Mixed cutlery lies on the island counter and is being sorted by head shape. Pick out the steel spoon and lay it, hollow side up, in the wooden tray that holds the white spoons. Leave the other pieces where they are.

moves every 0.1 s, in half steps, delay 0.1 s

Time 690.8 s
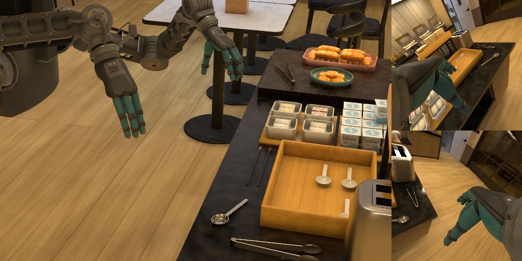C525 R467642570515599507535501406096t515488623i521606624m504606625r487607622e363600565 L522659689500598482430513570096t515512623i521394624m504394625r487393622e473673776

hold
B505500495
B517500483
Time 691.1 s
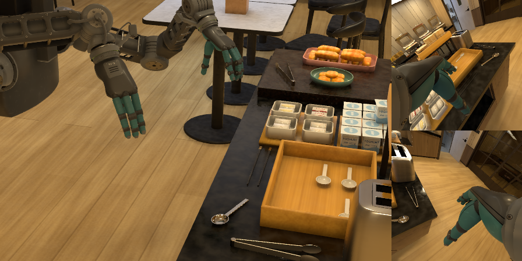C525 R467642570515599507535501406096t515488623i521606624m504606625r487607622e363600565 L522659689500598482430513570096t515512623i521394624m504394625r487393622e473673776

B534501467
B548502454
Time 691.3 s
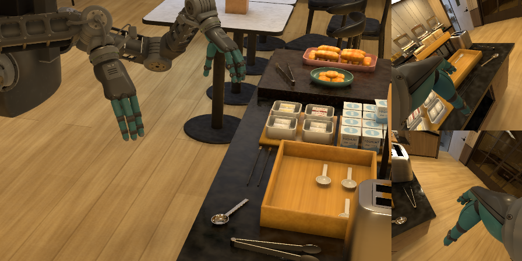C525 R467643567515599506532501405096t515488623i521606624m504606625r487607622e363600564 L525659684499598482432513572096t515512623i521394624m504394625r487393622e477673774

B555503448
B553505449
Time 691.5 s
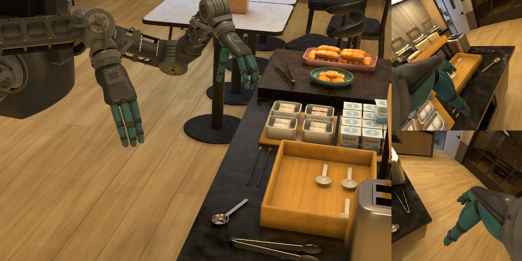C525 R468642558516599505525501403096t515488623i521606624m504606625r487607622e364600563 L535659671498598482437513576096t515512623i521394624m504394625r487393622e490673765

B544506456
B529505470
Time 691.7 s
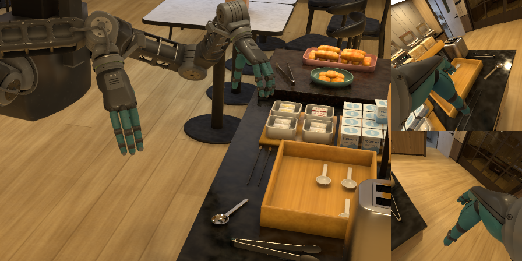C525 R469642549517599504518501402096t515488623i521606624m504606625r487607622e365600561 L544658657497598482442513581096t515512623i521394624m504394625r487393622e506673754

hold
hold
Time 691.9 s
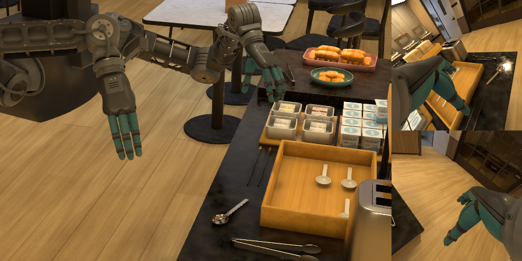C525 R469642545517599503515501401096t515488623i521606624m504606625r487607622e366600561 L548658650496598482446513583096t515512623i521394624m504394625r487393622e516673746

hold
hold
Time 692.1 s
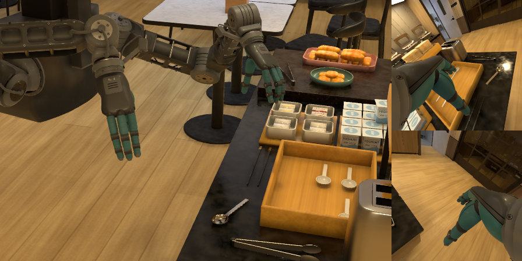C525 R468643546516599503515501401096t515488623i521606624m504606625r487607622e366600561 L547659651496598482445513583096t515512623i521394624m504394625r487393622e517673745

hold
hold
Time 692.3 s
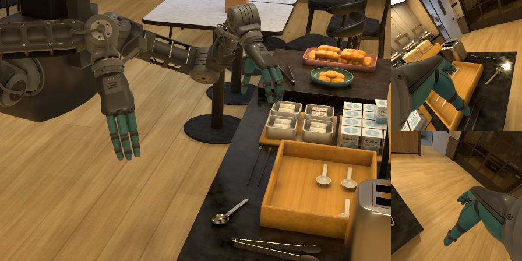C525 R469642546517599503515501401096t515488623i521606624m504606625r487607622e365600561 L547658651496598482445513583096t515512623i521394624m504394625r487393622e517673746

hold
Lm500502500
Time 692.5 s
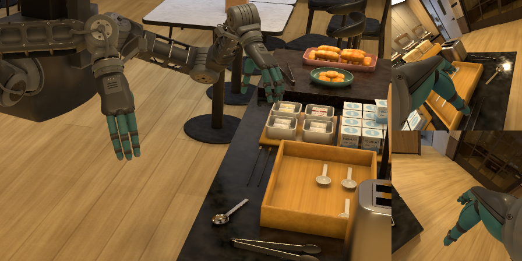C525 R468642546516599503515501401096t515488623i521606624m504606625r487607622e365600561 L547659651496598482445513583096t515512623i521394624m504394625r487393622e517673746

Li498500500m500519499r500511501
Li496500500m500544485r500542494
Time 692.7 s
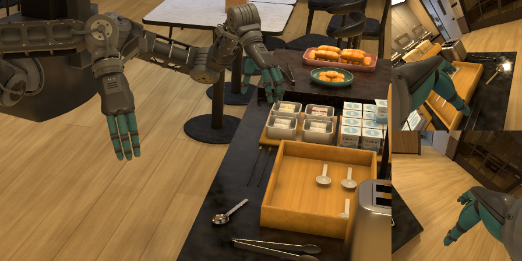C525 R468642546516599503515501401096t515488623i521606624m504606625r487607622e365600561 L547659651496598482445513583096t515512623i521394624m504396625r487394622e517673746

Li495500500m502555462r502563467
Lm502540457r503550448
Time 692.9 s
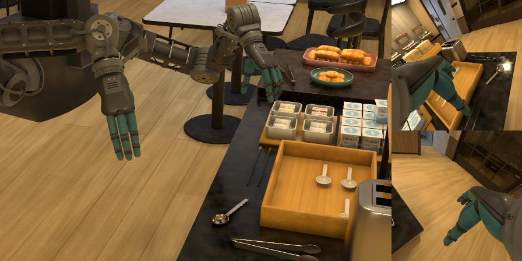C525 R469642546516599503515501401096t515488623i521606624m504606625r487607622e365600561 L547659651496598482445513583085t515512623i518395624m504429617r487424620e517673746

Li498500500m502516470r502522457
Lm501504488r501502478
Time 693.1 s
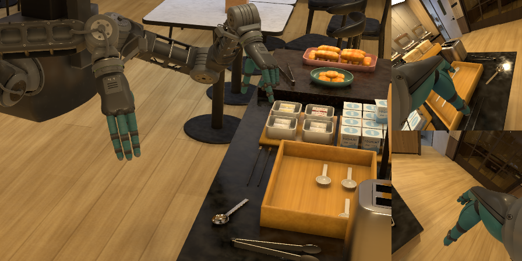C525 R469642546516599503515501401096t515488623i521606624m504606625r487607622e366600561 L547659651496598482445513583072t515512623i516396624m506455585r490460580e517673746

Lm500501494r500500492
Lt500499500i500501500m500500495r500500496
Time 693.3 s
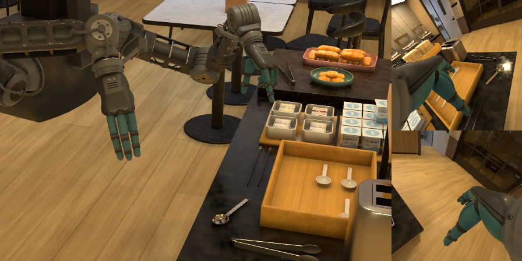C525 R469642546516599503515501401096t515488623i521606624m504606625r487607622e366600561 L547659651496598482445513583072t515512623i515395624m506457579r490460569e517673746

L496504496496498496500t500488501i500511501r500500498
L493510487493496489500t500485501i500513501
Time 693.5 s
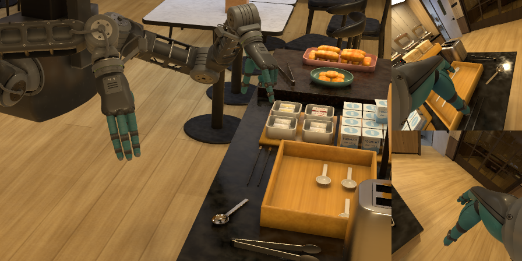C525 R469642546516599503515501401096t515488623i521606624m504606625r487607622e366600561 L547659651496598482445513583070t515511623i515396624m506456575r490460566e517673746

L488520477491492483500t500487499i500515495
L485528469490490477500t500489493i500514487
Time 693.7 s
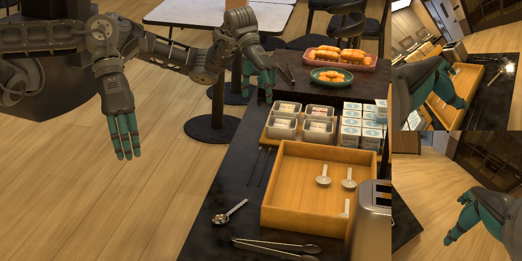C525 R469642546516599503515501401096t515488623i521606624m504606625r487607622e366600561 L546660649501598479444518581053t515499624i515407625m506456574r490460566e516675747

L481532460492490473500t501487484i501513483
L478534454494490473500t501490485i501510489
